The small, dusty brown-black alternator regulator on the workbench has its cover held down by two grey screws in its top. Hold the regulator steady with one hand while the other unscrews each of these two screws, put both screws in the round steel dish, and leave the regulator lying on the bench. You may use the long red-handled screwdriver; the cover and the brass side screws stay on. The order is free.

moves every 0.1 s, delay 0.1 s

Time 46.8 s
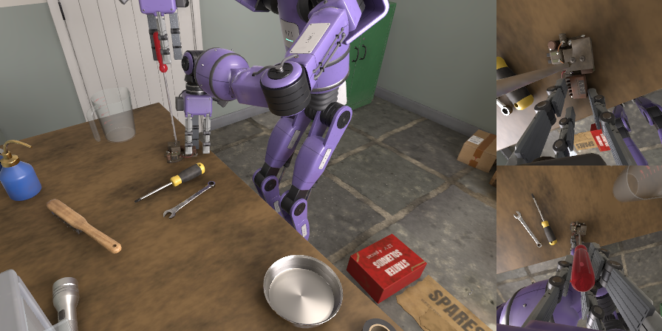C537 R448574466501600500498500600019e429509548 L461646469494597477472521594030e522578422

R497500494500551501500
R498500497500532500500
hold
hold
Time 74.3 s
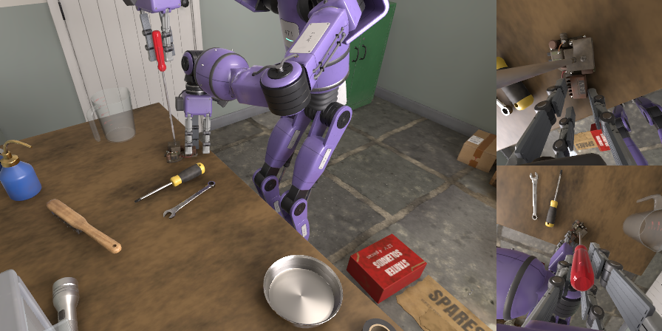C537 R447573468500600500439500579019e427511551 L461646469494597477472521594030e522578422

R502499494500555500500e508487494
R501499494500555500500
R499500494500555501500
R498500495500552501500
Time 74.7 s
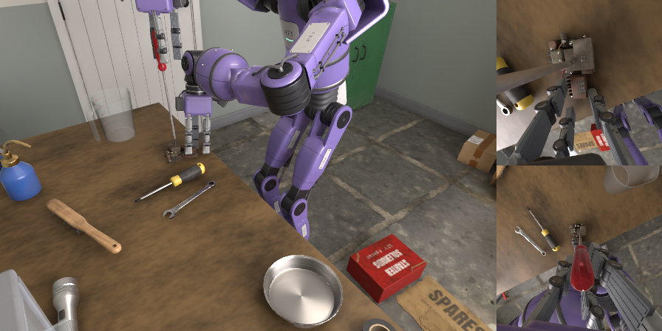C537 R447573466500600500519500598019e431505548 L461646469494597477472521594030e522578422

R498500497500532500500
R499500499500510500500
R500500500
R500499500500500500500
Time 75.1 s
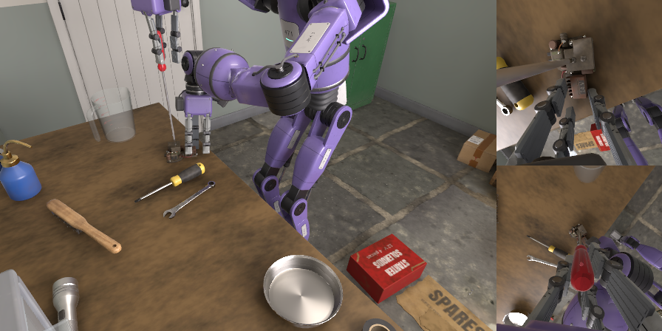C537 R447573465499600500555500583019e432503547 L461646469494597477472521594030e522578422

R500500500
R500503501
R500506501500497500500
R501505503500478500500
R502503505500459500500
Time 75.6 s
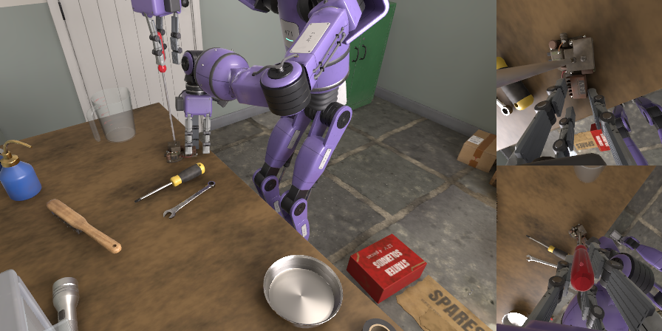C537 R447574465500600500555500584019e432503547 L461646469494597477472521594030e522578422

R501503506500451500500e494508505
R500503506501449499500
R499503506501448500500
R498503506501449500500
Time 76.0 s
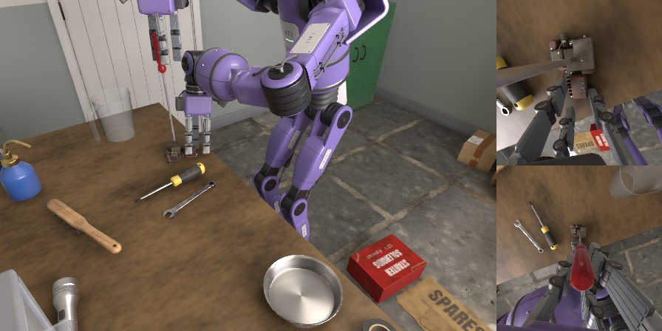C537 R448574467499600499487501599019e429507549 L461646469494597477472520594030e522578422

R497502506501449499500
R496502505501449500500
R495503504500449500500e495510504
R494503503500449500500e496509502
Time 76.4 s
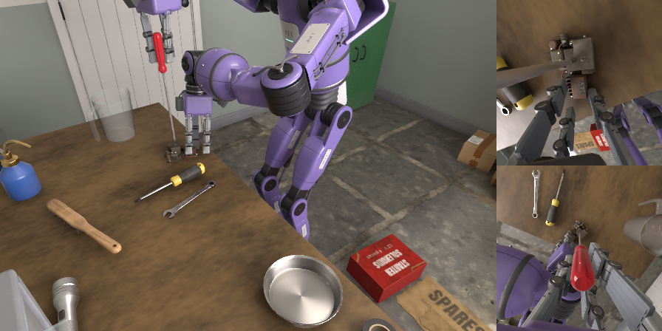C537 R447574469500600499427501569019e426512551 L461646469494597477472520594030e522578422

R494502502500448500500e496510501
R494502501501452500500
R496499501501471500500
R499496501501493500500
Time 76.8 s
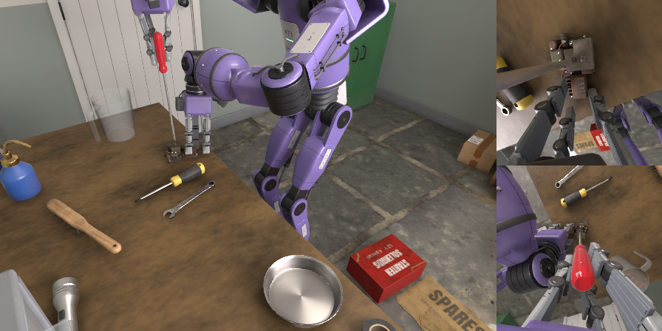C537 R444574470501600499400501498019e425516552 L461646469494597477472520594030e522578422

R502495501500520500500
R504497502500541501500
R505499503500549501500
R505500501500550500500e505486502
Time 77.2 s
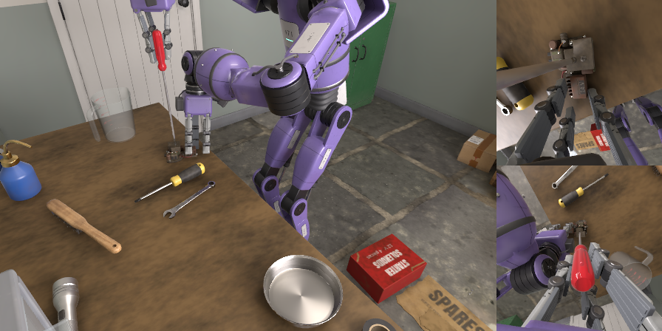C537 R444573470501600500401501514019e425515553 L461646469494597477472521594030e522578422

R504500500500550500500
R503499499500550500500
R503499499500551500500
R501499498500551500500
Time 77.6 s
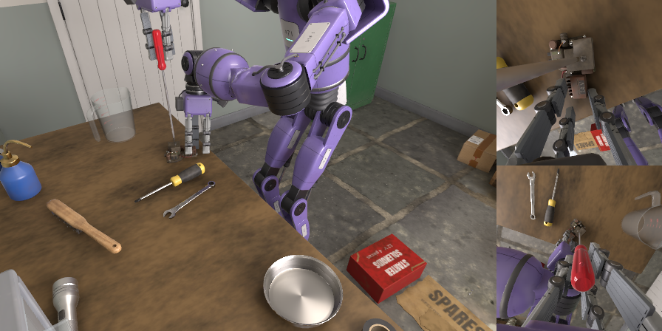C537 R446573470500600499439500579019e427509553 L461646469494597477472521594030e522578422

R501500496500550500500
R500500495501550500500e507489494
R499500495501551501500e508487493
R498499495500547501500e507489495
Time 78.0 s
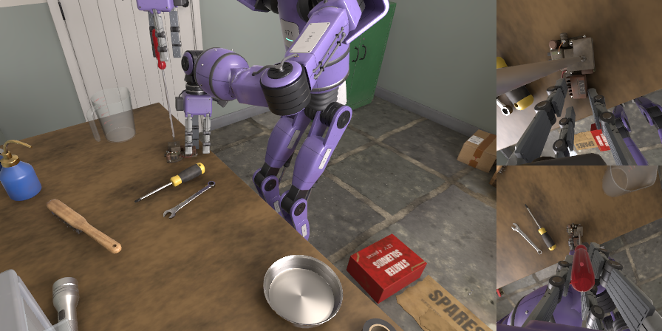C537 R447573469500600501513499599019e430505551 L461646469494597477472521594030e522578422

R498499497500528500500e504493497
R500500499500509500500
R500501500
hold
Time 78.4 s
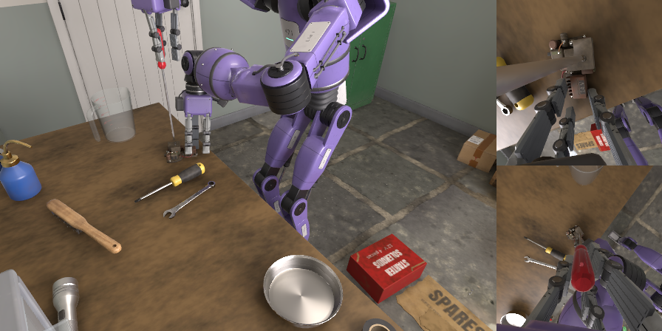C537 R446573468500600501555499583019e432502549 L461646469494597477472521594030e522577423

R500500500500500500500
R500506500
R501511500500497500500
R502508503500477499500
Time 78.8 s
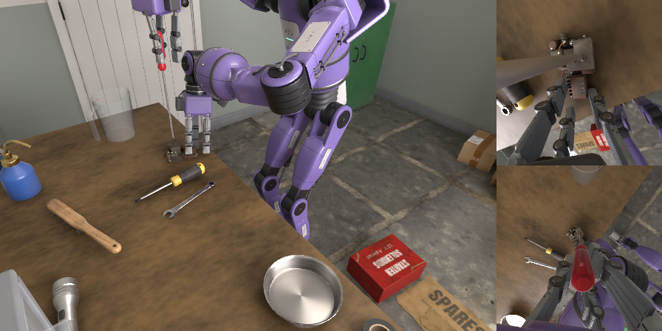C537 R446575468499600501555500584019e432502549 L461646469494597477472521594030e522577423

R502504505500455499500
R501504507500446499500
R500504507500444499500
R498504507500444499500e492513506
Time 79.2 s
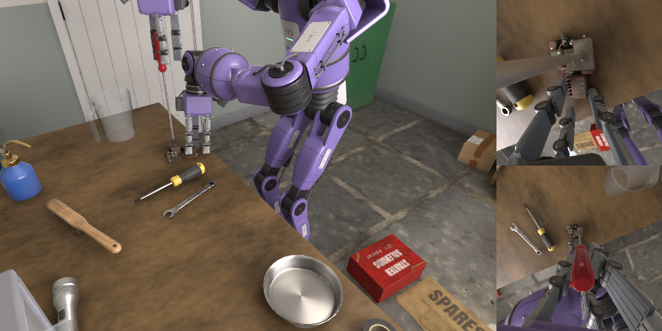C537 R447575470499600500492500600019e429506551 L461646469494597477472520594030e522577423

R497504506500444499500e493511507
R496504505500444499500e493513505
R495504505500444499500e493514505
R494504504501444499500e494514503
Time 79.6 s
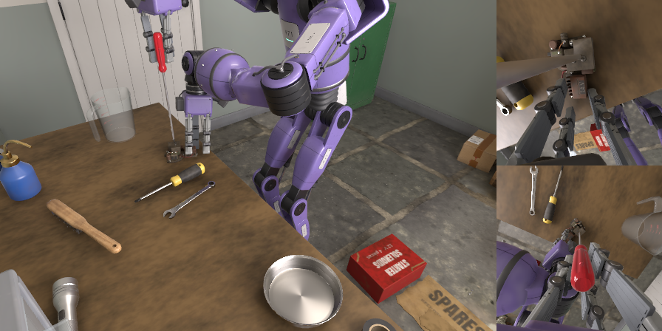C537 R446575472500600499419500559019e426511554 L461646469494597477472520594030e522578422

R494504503501443499500e495513501
R494504501501443499500e495514500
R494504499500444500500e496513498
R494504498500444500500e497511497
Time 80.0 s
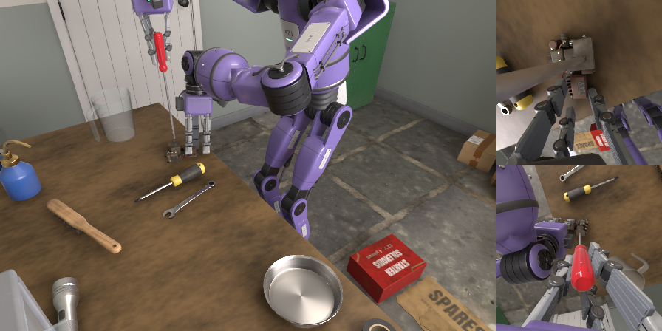C537 R443575472501600499403501477019e424516555 L461646469494597477472521594030e522578422

R494504497501444500500
R495504496500444500500
R496504495500444500500
R498504495500444500500
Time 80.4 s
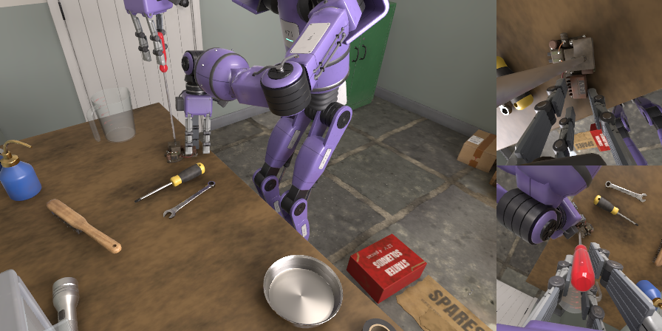C537 R441575471502600500453501412019e423521553 L461646469494597477471520594030e522578422

R499504494500444501500e500508493
R500504494500444501500e501506492
R501504494500444500500e501507492
R502504495500444500500e500508493
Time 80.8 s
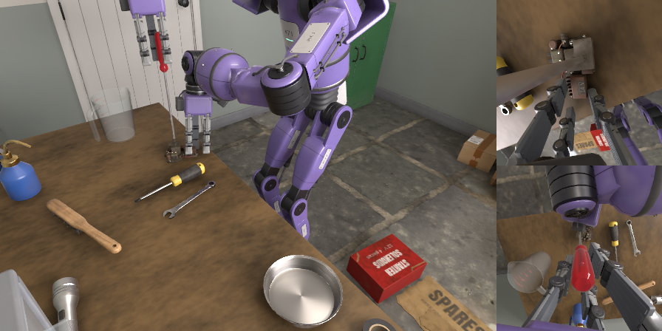C537 R441575468501600501526500403019e423524550 L461646469494597477472521594030e522578422

R503503496500448500500e500507494
R502500498500467500500
R500496500500492500500
R498495502500522501500
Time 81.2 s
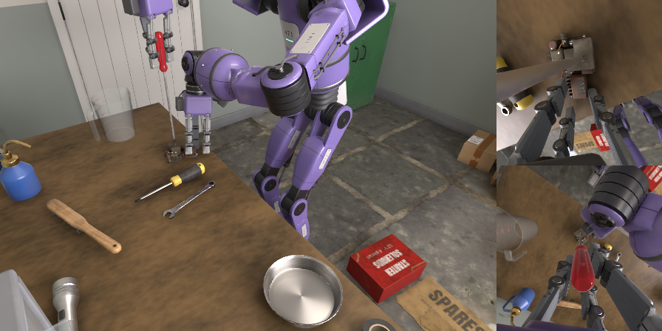C537 R442575467501600501582500443019e423527547 L461646469494597477472521594030e522578422

R497497504500545501500
R497499506500553500500
R498499506500555500500e500491508
R499500506501555500500e501490507
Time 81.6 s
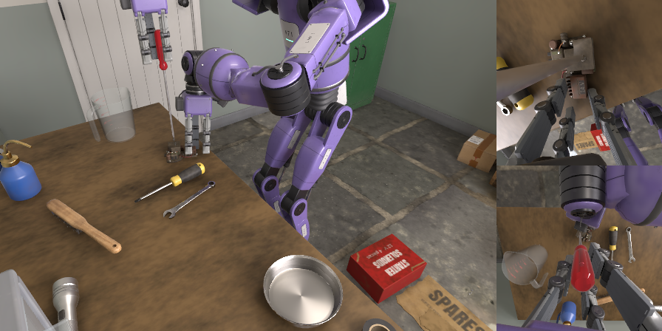C537 R441574469501600501530500404019e423525549 L461646469494597477472521594030e522578422

R500500506501555500500e500492508
R502500506500555500500e500492507
R503500506500555500500e501490507
R504499504500555500500
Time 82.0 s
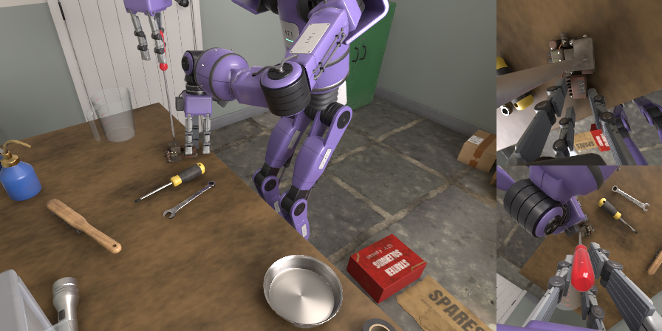C537 R441574471501600500447501415019e423521553 L461646469494597477472521594030e522578422

R505500503500555500500
R506500502500555500500
R506499502501555500500
R506499500501555500500e505487499
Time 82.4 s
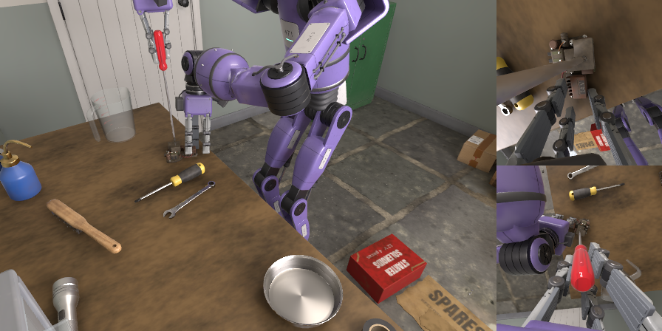C537 R443574473501600500401501484019e424516555 L461646469494597477472521594030e522578422

R506500498500556500500e506485499
R505500497500556500500
R505499497500555500500
R504500496500555500500
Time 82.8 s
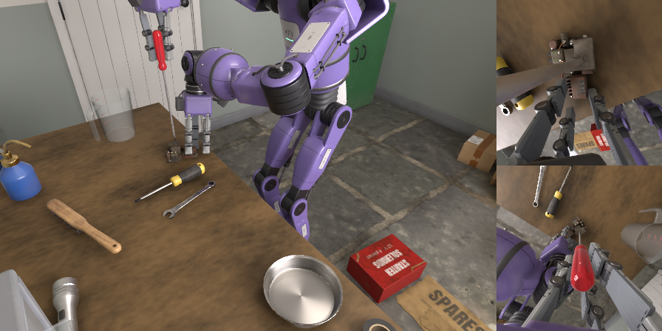C537 R446574472501600500423501564019e426511554 L461646469494597477472521594030e522577423

R503500495500555501500
R502499494500555501500e509485492
R501499493500555500500e509485493
R499500494500555500500e507489493
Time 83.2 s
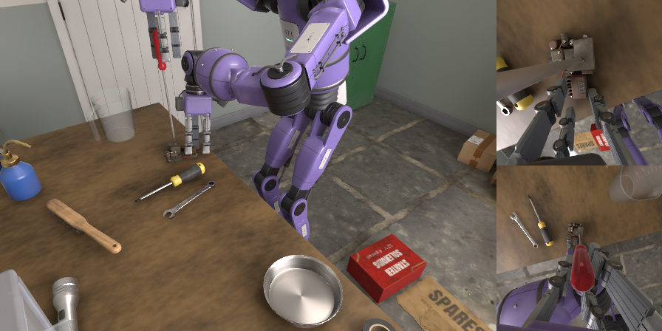C537 R447574469500600500498500600019e429506552 L461646469494597477472521594030e522578422

R497499495500551500500e507489494
R498500497500532500500
hold
hold
